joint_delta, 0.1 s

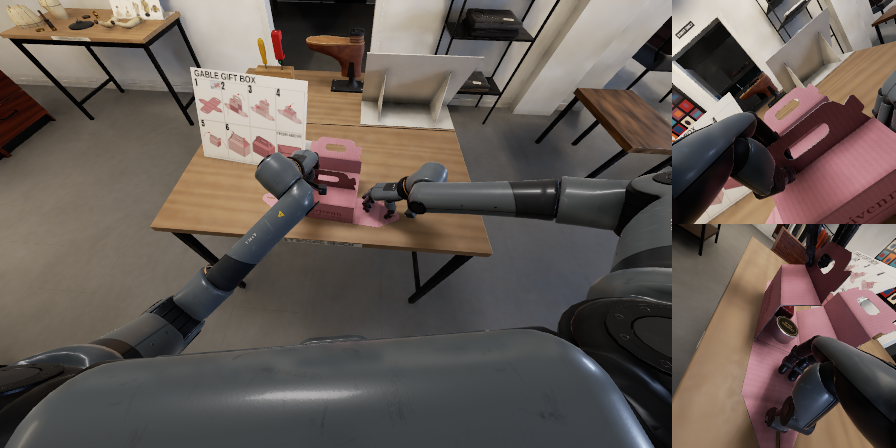R joints 55 69 -87 107 70 -22 2, 540 -174 17, 1 0 -100, 58 81 0, 49, tips 17 14 123, 27 80 124, 6 80 124, -16 80 121. L joints 20 20 -39 110 0 -67 36, 589 31 138, 25 -7 -97, -93 27 -26, 0, tips 17 -36 122, 24 -51 123, 6 -50 124, -13 -49 121. Torso joints 647. Base. Head -4 58. Camera 117 -5 628, 53 -4 -85, -7 -100 0

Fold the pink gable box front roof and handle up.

R493496498493499512496498t500502500i500500500m500500500r500500500 L501499500496499501501596t499557494i507430489m500434494r495448499 B500500500 E500500
